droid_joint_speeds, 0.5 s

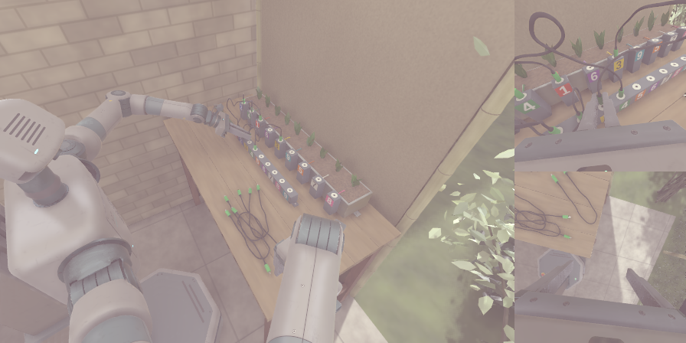R joints -4 115 15 124 -63 84 -143, 407 -445 260, 0 0 -100, 0 -100 0, 128. L joints 74 60 -86 101 -118 26 21, 761 285 87, 71 -44 -55, -53 -85 0, 12. Torso joints 634. Base. Camera 219 -554 885, 40 56 -73, 81 -59 -1

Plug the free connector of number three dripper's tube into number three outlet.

[0.00, 0.00, 0.00, 0.00, 0.00, 0.00, 0.00, 0.00, 0.00, 0.00, 0.00, 0.00, 0.00, 0.00, 0.00, 1.00, 0.000, 0.000, 0.000, 0.000]
